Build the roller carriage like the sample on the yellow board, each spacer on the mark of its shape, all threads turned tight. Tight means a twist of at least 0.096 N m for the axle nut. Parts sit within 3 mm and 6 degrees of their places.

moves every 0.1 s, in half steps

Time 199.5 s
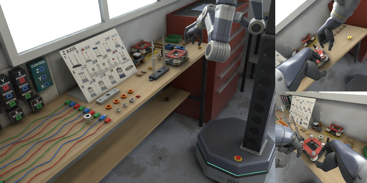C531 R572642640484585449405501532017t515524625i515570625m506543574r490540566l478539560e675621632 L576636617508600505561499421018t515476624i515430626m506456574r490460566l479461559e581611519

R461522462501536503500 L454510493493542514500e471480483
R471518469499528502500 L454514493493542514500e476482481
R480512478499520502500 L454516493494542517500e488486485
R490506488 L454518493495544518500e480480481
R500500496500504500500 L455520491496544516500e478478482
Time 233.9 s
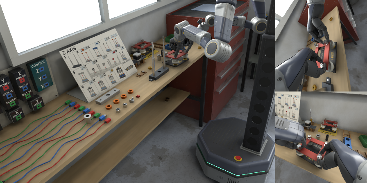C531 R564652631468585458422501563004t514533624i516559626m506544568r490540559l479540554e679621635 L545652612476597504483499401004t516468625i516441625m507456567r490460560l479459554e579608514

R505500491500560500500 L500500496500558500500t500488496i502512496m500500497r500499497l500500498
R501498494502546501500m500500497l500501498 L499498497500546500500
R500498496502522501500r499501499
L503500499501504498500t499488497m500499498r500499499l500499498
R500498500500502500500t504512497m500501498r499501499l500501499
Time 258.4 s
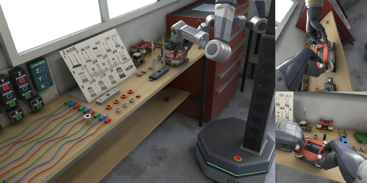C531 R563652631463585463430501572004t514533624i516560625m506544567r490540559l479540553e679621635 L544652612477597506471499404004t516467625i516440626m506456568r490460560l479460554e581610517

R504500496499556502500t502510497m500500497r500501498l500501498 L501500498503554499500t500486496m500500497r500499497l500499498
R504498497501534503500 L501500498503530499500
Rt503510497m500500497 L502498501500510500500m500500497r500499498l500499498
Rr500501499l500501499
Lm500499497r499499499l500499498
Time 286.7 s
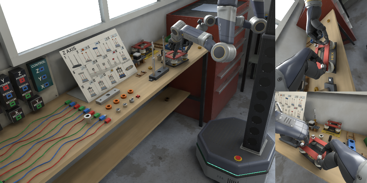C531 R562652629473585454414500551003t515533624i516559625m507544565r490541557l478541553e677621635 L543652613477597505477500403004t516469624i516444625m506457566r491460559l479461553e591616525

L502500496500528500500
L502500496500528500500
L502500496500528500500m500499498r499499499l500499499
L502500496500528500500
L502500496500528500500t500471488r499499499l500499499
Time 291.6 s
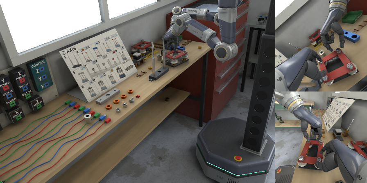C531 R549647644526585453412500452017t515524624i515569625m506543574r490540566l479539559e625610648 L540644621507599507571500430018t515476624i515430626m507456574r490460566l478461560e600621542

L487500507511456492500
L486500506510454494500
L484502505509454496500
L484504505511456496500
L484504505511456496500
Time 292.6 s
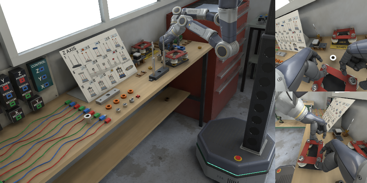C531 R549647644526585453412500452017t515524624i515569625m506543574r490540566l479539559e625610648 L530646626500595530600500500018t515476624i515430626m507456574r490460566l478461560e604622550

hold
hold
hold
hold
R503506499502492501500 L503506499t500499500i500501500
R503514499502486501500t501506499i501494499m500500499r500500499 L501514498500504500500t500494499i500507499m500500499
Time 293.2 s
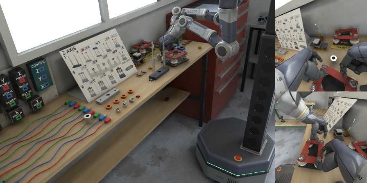C531 R549648644528585455414501448017t515524624i515569625m506543574r490540566l479539559e624609648 L530648626500595531600500502018t515476624i515430626m507456574r490460566l478461560e604622550

R501518498500490500500t500502500i500498500m500501500r499500500 L500518500t500497500i500503500m499500500
R501516498t501508499i501493499m500500499r500500499l500500499 L502516501t501492498i501507498m500500499r500500499l501500499
R503510499t499499501i499501501m500500501r500500501l501500500 L503512499t500501500i500499500m500500501r500500501l501500500
R503506499t500505499i500494499m500500499r500500499l500500499 L503506499
R503504499t499497501i499503501m500500501r500500501l500500501 Lr500500501
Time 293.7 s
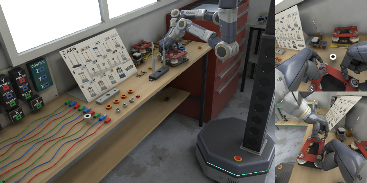C531 R549651644529585456416501446009t515529624i516563625m506544573r490540566l479539559e623608649 L530651626500595531600500500013t515473624i516434625m507456575r490460566l479461559e603622548

L503500499
Rm500500501
hold
Rt500506500i500494500 Lt500497500i500503500
Rt500507500i500493500 Lt500496500
Rt500507500i500493500 Li500504500
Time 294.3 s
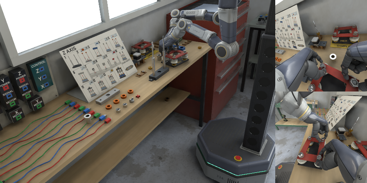C531 R549651644529585456416501446008t515530625i515563626m506544574r490540567l479539560e623608649 L530651626500595531600500500011t515471624i516435625m507456575r490460566l479461559e602622548

Rt500501499i501493499 Lt500497500i500504500
Ri501493499 Lt500497500i500504500
Rt501505499i501496499 Li500504500
Rt501511498i501493498m500500498r500500498l500500499 Lt500497500i500499500
Rt502515496i502490496m500500497r500500497l501500497 Lt500499500i500503499m500500499r500500499
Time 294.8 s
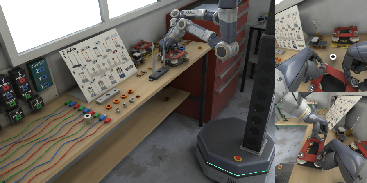C531 R549651644529585456416501446006t515530625i516558626m506544574r490540566l478539560e623608649 L530651626500595531600500500006t515468624i516439626m507456575r490460566l479461559e603622548

Rt502516496i502488496m500500497 Lt500495499i501507498m500500498r500500498l500500499
Rt501515496m500500497r500500497l501501497 Lt501491497i502512496m500500497r500500497l500500497
Rt501514496m500500497r500500497l501500497 Lm500500497r500500497
Rm500500497r500500497 Lt501490497i502511497m500500497r500500497l501500497
Rm500500497r500500497l500500498 Lm500500497r500500497
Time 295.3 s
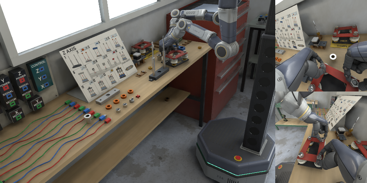C531 R549651644529585456416501446004t515531625i516558626m506544569r490540561l479539555e623608649 L530651626500595531600500500004t515467624i516440625m507456571r490460563l479461556e602622548

R503498499499508502500 L503498499500510500500m500500497r500500497l501499498
R504498500500522500500m500500497r500501497l500500498 L503498499500520500500m500500497r500500497l500500498
R504500500500550500500 L501498498502528501500
R509500500500574500500t502514496m500500497l500501498 L501498498502532501500m500500497r500499497l500500498
R512500499500582500500 L503498499500534500500
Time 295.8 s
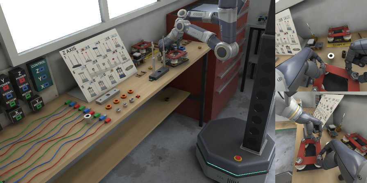C531 R549651644512585449402501479005t514531625i516558626m507544565r490540558l479540552e636616643 L530651626506595531598500481004t515467624i516440626m507456567r490460559l479460553e602622545

R510500498500584500500t503514496m500501498r499501499 L501500498500536500500m500500497l500499498
R510500498500584500500 L501500498500534500500
R509500496499578502500m500501498l500501499 L503498499500532500500m500499498r499499499l500499499
R507498495499548502500m500500499r500501499 L503498499500522500500
R503498495499518502500
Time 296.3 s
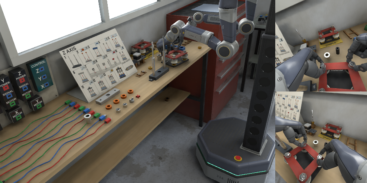C531 R550651644476585453411500545005t514532624i516559626m507545563r490541557l478541551e660622635 L530651626514595527588500453005t515467624i516439626m507455564r490458557l478459551e604622551

Li501512496m500500499r500499499l500499499
hold
R499498497500498500500t504511497i501490496r500501499 L503500499500498500500t501493498i501510497
R499498497500484500500t501504499i500496499r500501500 L503500499500486500500t501497499i501504499
R498500499501468498500t500499500i500501500r500499500 L504500497500470500500t500501500i500499500m500500501r500501501l500501501
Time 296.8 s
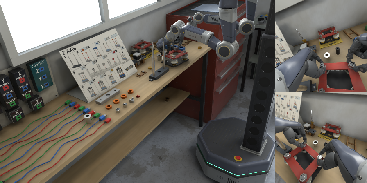C531 R550651644477585452410500543005t513532624i516559626m507545563r490543556l478541551e659622635 L530651626513595528590500457005t515467624i516439626m507455563r490458556l478458551e604622549

R496500500501448498500t500498500i500502500r500499500 L505500498500450500500t500502500i500498500
R494500499500430500500t500497500i500503500 L505500498500436500500t501503500i500497500
R494500499499418502500t500496500i500503500 L505498498500428500500
R493500501502412501500t501496500i500505500m500500502r500499504l500499501 L506498501500422500500t500501500
R494498499502414501500i499503500m500499507r500499503l500498505 L505498503500422500500t500499500e541496588
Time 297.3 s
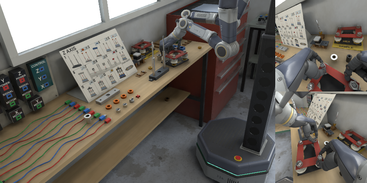C531 R549652643513585448403501477012t514527625i516564626m507545563r490541557l478541551e635616643 L530651626495595531599500516010t515470624i516436626m507455564r490459557l478459552e604622551

R495496497500418500500t501500500i499501499m500499505r500499507l500499504 L506498501500426500500t500499500i500499500
R499498497500438500500t501503500m500499507 L507500499500444500500t500500501m500500502r500501502l501500501
R501498498502472501500m500500505l501499504 L503498499500472500500m500501506r500501506l501501503
R502500496502494501500m500500505r500500502l501499504 Lt500501500m500501504
Rr500500502 Lt500501500i499501500m500503505l501502504
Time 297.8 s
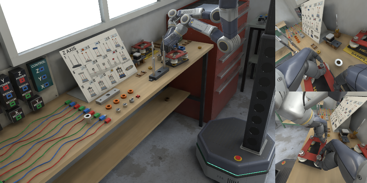C531 R549651644533585459422500437010t515529625i515565625m507544573r490540564l479539558e619605652 L530651626483595527584500554010t515470625i516434626m507456568r490460562l479460554e611620567

Rr500500502 Lm499501504r500500502l500501505
R503500499l500500501 Lm499501504r500500502
Lr500500502
L499502497m500499502r500500502
hold
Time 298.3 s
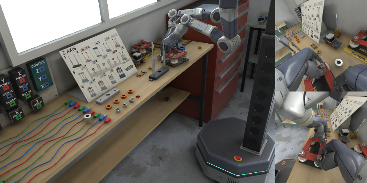C531 R549651644533585459422500437010t515529625i515565625m507544574r490540566l478539560e620605652 L530651626483595526585500553010t515471624i515435626m506458573r490460565l478461559e611620567

Lr500500501
L503500499m500499501
hold
Rt500505500i500496500 Lt500496500i501506500m500500501
Rt500506500 Lt500495500i501507500
Rt500506500i501495500 Lt500495500i501507500
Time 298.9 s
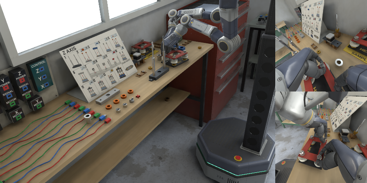C531 R549651644533585459422500437007t515531625i515562625m507544574r490540566l478539560e620605652 L530652626483595526585500553006t515468625i516438626m506456574r490460566l478461559e611620567

Rt500500499i501495500 Lt500499500i500504499
Rt500500499i500495500 Lt500495498i501508497m500500499
Rt500506498i500497499 Lt501491497i502512496m500500497r500500497l501500498
Rt501512498i501494498m500500499r500500498l500500499 Lt501488496i502514495
Rt502517496i502491496m500500497r500500497l501500497 L503498499m500500497r500500497l501499497
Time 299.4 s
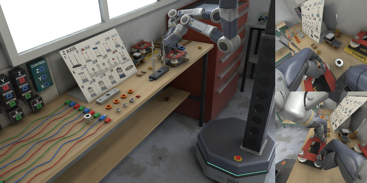C531 R549652644533585459422501437005t515531625i516559625m507544574r490540565l478539559e620605652 L530652626483595526585500553004t515467624i516440626m506456572r490460564l479461558e611620566

L503498499500502500500m500500497r500500497
R501498498500510500500t501515496m500500497r500500497l501501497 L501498498500510500500m500500497r500500497l501500498
R503498499500524500500t501514496i501490497m500500497r500500497l501501497 L501498498500522500500m500500497r500500497l500500498
R504498500499550502500m500500497 L499498497500546500500
R507498499499576502500m500500497r500500497l500500498e587558443 L499498497500570500500m500500497r500499497l500500498
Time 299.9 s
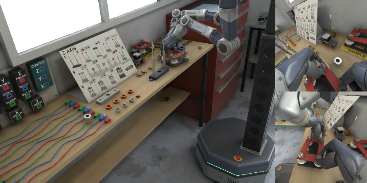C531 R549652644524585453411500455004t515532625i516559625m507544569r490540561l479540555e627611648 L530652626489595529593500536004t515467624i516441626m506456568r490460560l479460554e607621559

R509500500500590500500 L499498497500580500500
R510500498500592500500m500500497r500501497l500500498 L499498497501582498500m500500497r500499498l500499498
R508500497500582500500 L499498497503572499500
R508500497499570502500t503514496m500500497l500501498 L498498499502560501500m500500497r499499499
R506498496499562502500 L498498499500554500500
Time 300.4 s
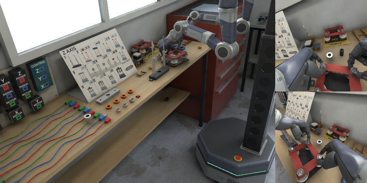C531 R550652644484585450405500531004t514533625i516559625m507544565r491541557l479540552e655621635 L530652626510595529594500467004t516467624i515440626m507456565r490459557l478459552e603622547

R504498496499540502500m500501498r499501499l500501499 L500498500500534500500m500499498r500499499l500499499
L501498498502512501500
hold
Ri502489496r500502499l500501500
L503498499
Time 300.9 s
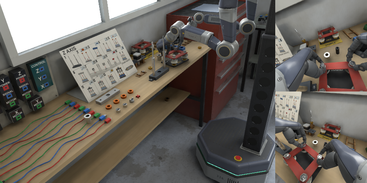C531 R550652644475585453412500547004t514533625i516560625m507545563r490543556l478542551e660622635 L530652626514595528588500453005t515467624i515440626m507455563r490458556l478458551e604622550

hold
R499498497500494500500t502507498i501494498r500499500 L503498499500492500500t500494498i501507498
R498498499500478500500t500501500i500499500 L503498499500478500500t500499500i500501500
R496500500500460500500t500499500i500501500 L504498497498462499500t501501500i500499500
R494500499500444500500t500497500i500502500 L504500497500446500500t501502500i500497500
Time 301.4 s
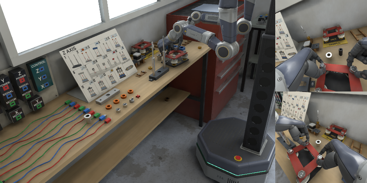C531 R550652644487585449403500526007t514531625i516561626m507545563r490542556l478542551e655621635 L530652626508595529596500473007t515469624i515438626m507455563r490458556l478458551e603622547

R494500499500434500500t500497500i500504500 L504500497500434500500t501504500i500497500
R493500501500424500500t500497500 L504498500500426500500
R493498501500418500500 L506498501500420500500i499498500
R494498499502416501500t499498499 L508500502500418500500
R495496497502422501500 L508500502500424500500t500499500i500499499m500501504r500500503l501502502e545486606
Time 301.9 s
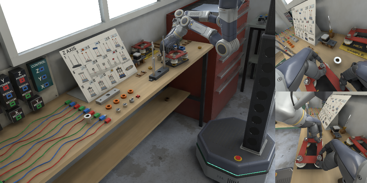C531 R549652643525585453412500453013t514527625i516565626m507545563r490542556l478542551e628612646 L530652626486595528590500544012t516472624i515435626m507455563r490458556l478458551e606621558

R501496498500452500500t500500499 L506498501500452500500r500501504l501503503e533486577
Rt500501500m500499505r500499504l500500502 Lm500501508r500503505l500502505
Rt501502500m499500506l501498505 Lm500500505r500501505l500501504
R502500496m499499504r500499507l500499503 Li500501500r500500504
Rm500498504r500499505l501498505 Lm500500502r500499503l501500502
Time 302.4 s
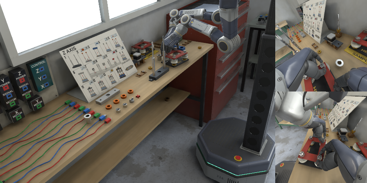C531 R549651643531585457419500442011t515528624i516565626m506544568r490541562l478540555e621607650 L530651626482595526583500556011t516471624i515435625m507456570r491460564l479461557e610620567

Rt501504500i500495500m500499506r500499505l501499505 Lt499496500i500503500m499500504r500500503l500500503
R501500498t500505500 L501500498i500504500
Ri500494500r500500502 Lt499496500i500504500
R504498497500510500500t500499500i500494500 L502498496500508500500t500498500i500505500m500500501
R504498497500524500500 L500500496500522500500t500499500i500501500
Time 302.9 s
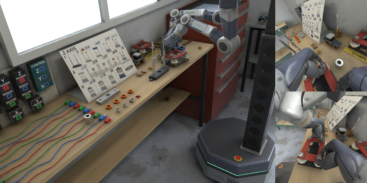C531 R549651644529585455415500447006t515530625i515559626m506543574r490540566l479539560e622608650 L530652626484595527586500552006t515468625i515439626m506456574r491460566l478461560e610620566

R505500498500550500500t501506498i501495498l500500499 L500500496500550500500t501495498i501505498m500500499r499500499l501500499
R509500500500576500500t501512497i501492496m500500497r500500497l500500498 L497500496500574500500t500490497i501508497m500500497r500500497l501499497
R512500499500586500500t502515496i502490496l500500497 L497498496500584500500t500488496i501511496r500500497
R512500499500586500500m500500497r500500497 L497498496500586500500m500500497r500500497l501500497
R510498498500576500500m500500497r500500497l501500497 L496498498500576500500i502510497m500500497r500500497l500500498
